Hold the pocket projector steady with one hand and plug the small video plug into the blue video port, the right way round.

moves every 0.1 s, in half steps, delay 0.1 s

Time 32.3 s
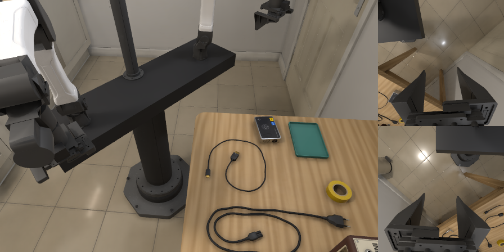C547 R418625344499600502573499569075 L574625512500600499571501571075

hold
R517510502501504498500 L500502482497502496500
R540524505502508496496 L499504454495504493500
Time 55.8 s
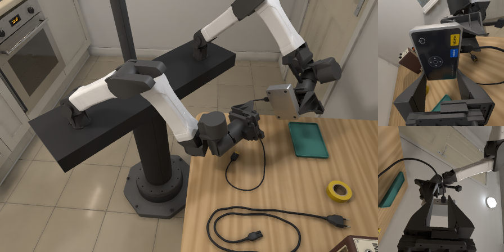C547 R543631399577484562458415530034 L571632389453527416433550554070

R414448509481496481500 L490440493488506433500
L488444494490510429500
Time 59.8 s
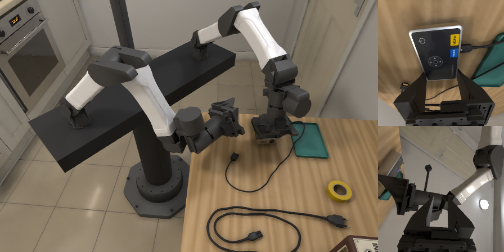C547 R531627399576484563454418535034 L564670394496596473600505506070

L504510497499504497510
L505488494496502498500
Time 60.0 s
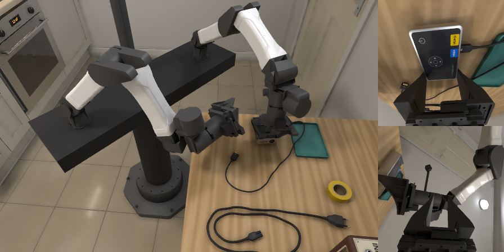C547 R531627399576484563454418535034 L564670394496596473600505506072

L511454497493502496500
L513420500491502495500
L501402519494502499500
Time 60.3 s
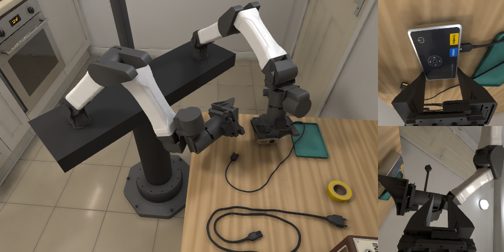C547 R531627399576484563454418535034 L564670394497596473600505506075

L489386539496504503500
L486372558496502503500
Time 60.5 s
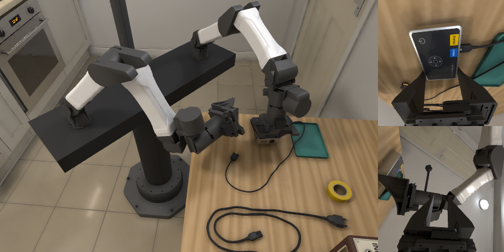C547 R531627399576484563454418535034 L564669395496596473600506506075

L489376573
L496400572496502503500
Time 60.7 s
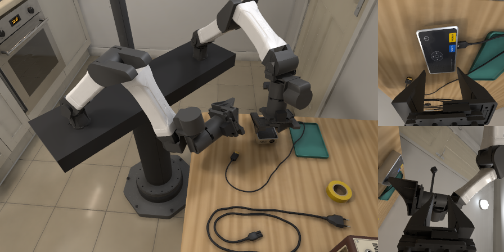C547 R531627399576484563454418535034 L563661397497596472600505505075

L505428555494502499500
L506456537494502499500
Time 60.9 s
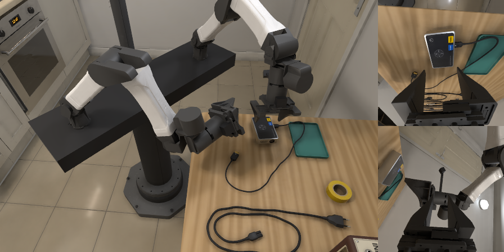C547 R531627399576484563454418535034 L563654400497596471600505505075

hold
hold
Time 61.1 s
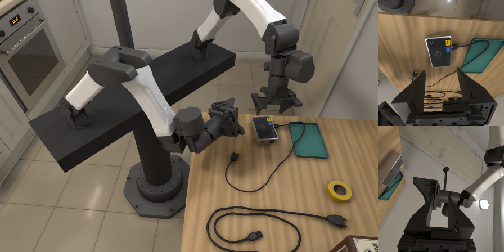C547 R531627399576484563454418535034 L564649405498595470600504506075

hold
hold
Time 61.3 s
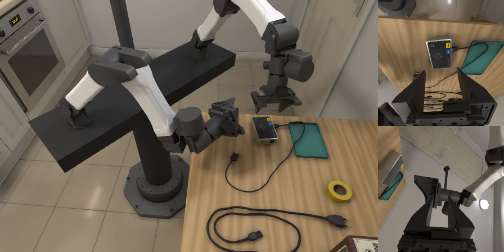C547 R531627399576484563454418535034 L563650406497596471600505506075

hold
hold
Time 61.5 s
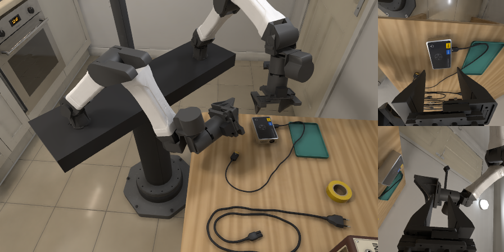C547 R531627399576484563454418535034 L563650406497596471600505506075

hold
hold
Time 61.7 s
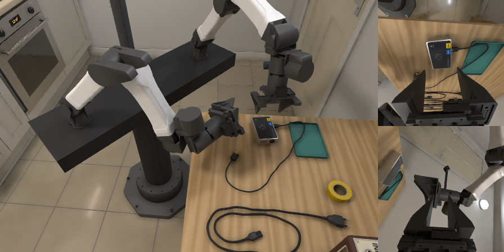C547 R531627399576484563454418535034 L563650406497596471600505506075

hold
hold
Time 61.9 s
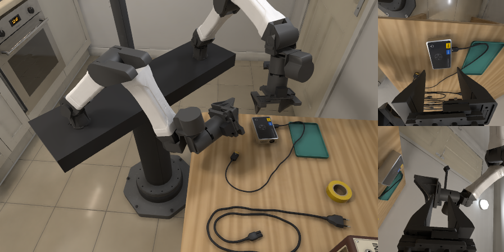C547 R531627399576484563454418535034 L563650406497596471600505506075

hold
hold
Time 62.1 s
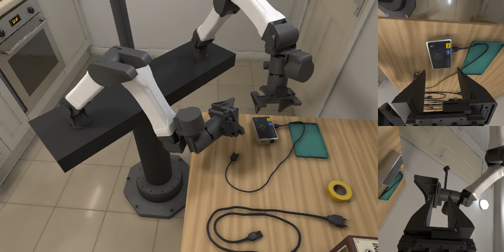C547 R531627399576484563454418535034 L563650406497596471600505506075

done
